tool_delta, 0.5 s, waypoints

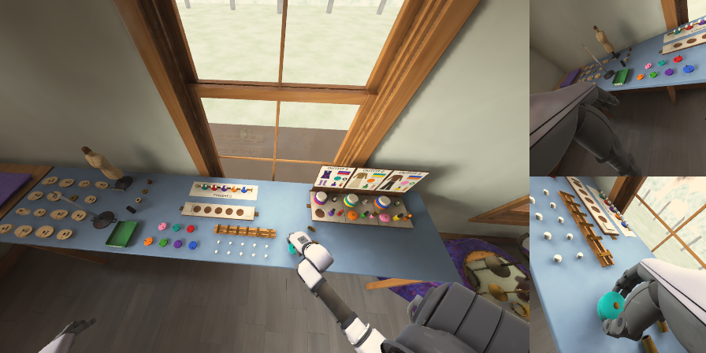R 138 873 220, 1 100 -1, -44 1 90, 44, tips 15 16 124, 23 75 125, 5 75 126, -12 41 58, -27 38 53. L -482 669 -92, 0 100 0, 59 0 -81, 96, tips 15 12 123, 26 -105 124, 5 -106 125, -16 -106 122, -40 -102 103. Base. Camera 908, 0 81 59, 100 0 0

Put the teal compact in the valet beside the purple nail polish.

R389546483500500491485t501512498i499493499m500493498r500501499l500501499 L500500500 B500500500
